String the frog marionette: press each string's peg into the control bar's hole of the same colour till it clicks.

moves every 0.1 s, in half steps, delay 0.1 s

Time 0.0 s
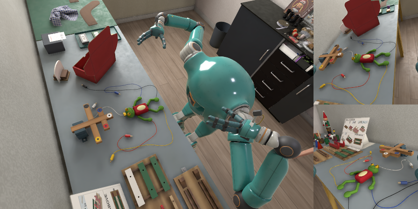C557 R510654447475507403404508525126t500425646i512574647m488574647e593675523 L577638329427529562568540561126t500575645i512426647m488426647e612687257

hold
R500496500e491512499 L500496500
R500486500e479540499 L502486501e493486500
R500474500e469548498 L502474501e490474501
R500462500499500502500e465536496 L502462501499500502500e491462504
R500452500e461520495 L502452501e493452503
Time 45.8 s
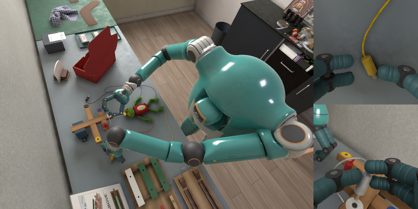C557 R458689353446509416422457546005t500487630i512507630m488511632e536676459 L470712306485599497578510438026t500523629i512479631m488479630e553657296

R500516500 L500516500
R500516500
R505514508
R509508512
R507506509
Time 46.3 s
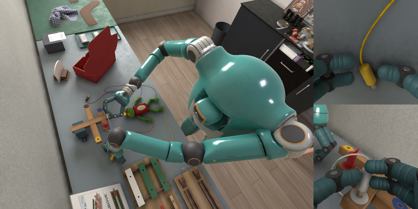C557 R458692354446509416422457546005t500487630i512507630m488511632e532671462 L470715306485599497578510438026t500523629i512479631m488479630e553657296

Ri500501501
R501506503 L500500500
Rt500501499
hold
hold
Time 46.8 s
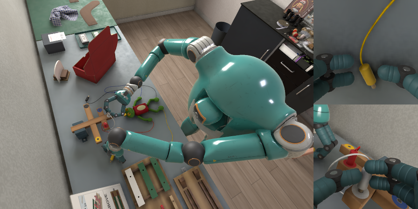C557 R459692355446509416422457546005t500487630i512507630m488511632e532670463 L470715306485599497578510438026t500523629i512479631m488479630e553658296

hold
R501510503t500502499e496496502 L500504500t500496500i500503500m500503500
R500516504e491488504 L500510500t500494500i500505500m500504500
R500520504e489488503 Li500505500m500504500
R502522504e493492500 L497500501t500496500i500505500m500504500
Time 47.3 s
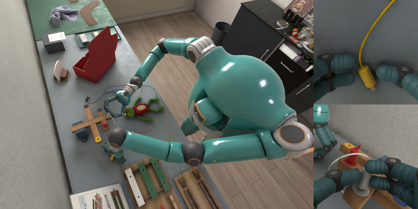C557 R459693355446508416422457546006t500487630i512507630m488511633e530668463 L471716306485599497578510438020t500519629i512482631m488482630e553658296

R504528505m500495497e496496500 Li500505500m500504500
R502526504i500499500e496498500 Lt500498500i500505500m500504500
R505526503e498500499 Lt500497500i500505500m500504500
R505528503t500502499i500497499e500502500 Lt500497500i500504500m500504500
R502528504t500501500i500499499m500496496e500502500 Lt500496500m500504500
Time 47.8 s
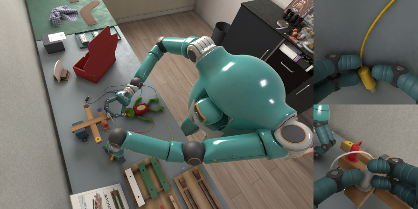C557 R459695355446507416423456546007t500488629i512511632m488514634e529667463 L471716306485599497578510438010t500515630i512488631m488487630e553657296

Rm500494496e500502500 Lt500501500i500501500m500500501
Rm500493495 Lt500493496i500506497m500506498
Rm500492494 Lt500487491i500512493m500512493
Ri500497498m500491494 Lt500484489i500513492m500514492
Ri500496498m500490493 Lt500486491i500509495m500513492
